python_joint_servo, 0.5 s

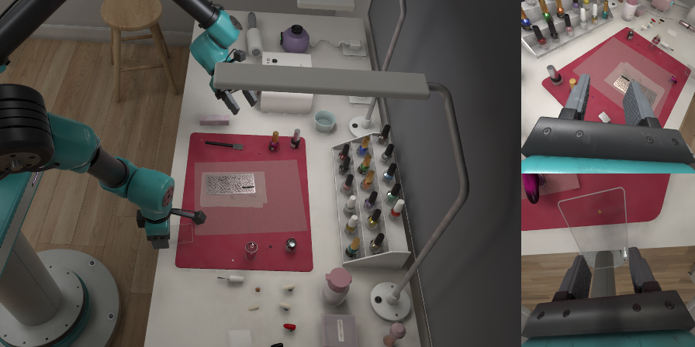R joints -22 49 124 -52 24 63, 520 -39 49, 0 -1 -100, 17 -99 1, 53. L joints 20 41 88 73 48 50, 695 314 172, 59 -71 -37, -77 -64 0, 48. Camera 742 -639 1136, 1 60 -80, 100 6 6
right.servo_j([-0.381, 0.855, 2.160, -0.908, 0.422, 1.103])
right.gripper.move(0.053)
left.servo_j([0.353, 0.724, 1.542, 1.274, 0.842, 0.871])
left.gripper.move(0.048)

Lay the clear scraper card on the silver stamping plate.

right.servo_j([-0.588, 0.978, 1.941, -0.580, 0.527, 0.980])
right.gripper.move(0.048)
